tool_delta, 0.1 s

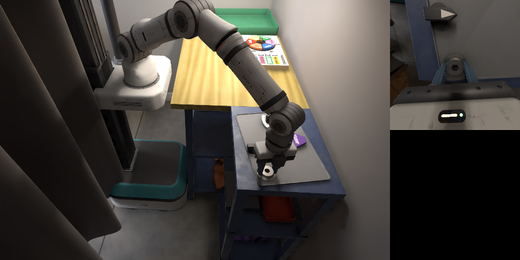R 230 636 439, 0 100 0, 99 0 13, 37. Base. Camera 1517, 0 72 70, 100 0 0

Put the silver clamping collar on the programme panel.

R501501474500500500463
